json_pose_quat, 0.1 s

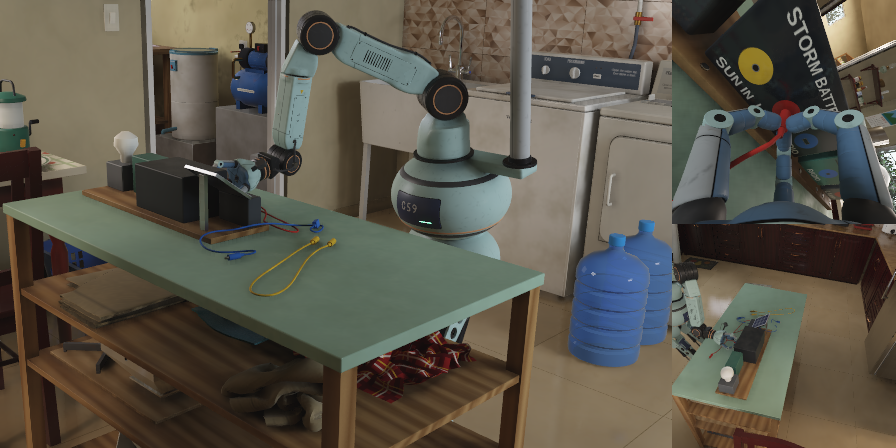R 534 -289 55, 98 -5 -17, 4 -87 49, 8, tips 0 -12 132, 10 6 128, -10 6 132. Base. Camera 1797 1298 565, -71 -65 -28, -68 73 3
{"arm": {"position": [0.534, -0.289, 0.055], "rotation": [0.182, 0.744, 0.180, 0.617], "gripper": 0.008, "thumb": [0.000, -0.012, 0.132], "index": [0.010, 0.006, 0.128], "middle": [-0.010, 0.006, 0.132]}, "base": [0.000, 0.000, 0.000]}

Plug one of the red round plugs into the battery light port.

{"arm": {"position": [0.543, -0.288, 0.055], "rotation": [0.182, 0.743, 0.182, 0.617], "gripper": 0.010, "thumb": [0.000, 0.009, 0.115], "index": [-0.011, -0.007, 0.106], "middle": [0.014, -0.011, 0.105]}}
